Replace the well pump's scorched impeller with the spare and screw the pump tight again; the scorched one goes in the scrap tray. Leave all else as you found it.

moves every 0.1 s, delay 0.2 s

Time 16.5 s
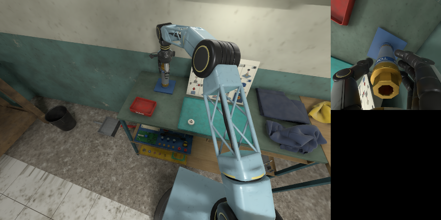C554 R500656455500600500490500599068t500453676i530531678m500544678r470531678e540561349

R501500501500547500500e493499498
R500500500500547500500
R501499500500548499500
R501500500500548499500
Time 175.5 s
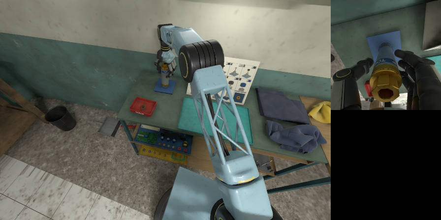C554 R501657455500600500589500454068t500453676i530531678m500545678r470531678e528561346

R500499499500452500500
R499499499500452500500
R499499499500452501500
R500500500500453501500
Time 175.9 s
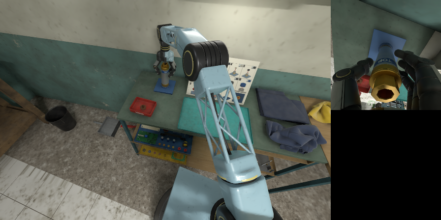C554 R500657455500600499599500511068t500453676i530531678m500545678r470531678e532561347

R501500500500453500500
R500500499500452500500
R500500499500452500500
R500500499500453501500
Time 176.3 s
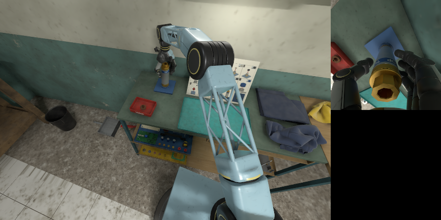C554 R500657455500600500571500571068t500453676i530531678m500545678r470531678e536561348

R500500499500454500500e514503504
R501499500500454500500
R501499500500454500500
R500499500500454501500
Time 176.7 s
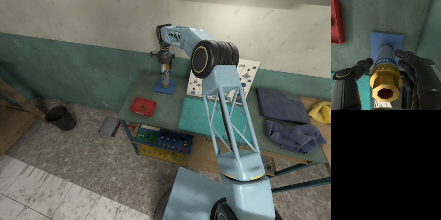C554 R500657455500600500519500598068t500453676i530531678m500545678r470531678e541562350

R500500499500454500500
R501500500500454500500
R500500499500454500500
R500500500500455500500
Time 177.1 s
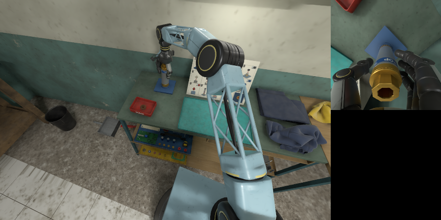C554 R500657455500600500455500590068t500453676i530531678m500545678r470531678e546563351

R501500500500455500500
R501500500500454500500
R501499500500454500500
R501499500500454500500
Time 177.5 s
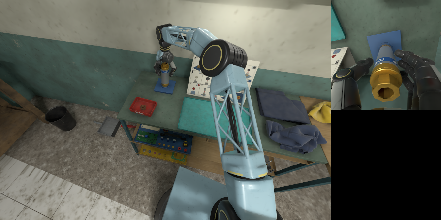C554 R500657455500600501410500544068t500453676i530531678m500545678r470531678e549564352

R500500500500454500500
R500500500500454500500e510509506
R501500500500455500500
R501500500500455500500
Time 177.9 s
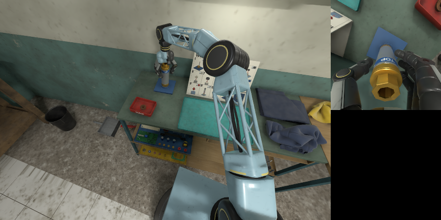C554 R500657455500600501404500472068t500453676i530531678m500545678r470531678e553566353

R500500500500454500500
R500500500500454500500
R500500500500467500500
R500499500500485500500
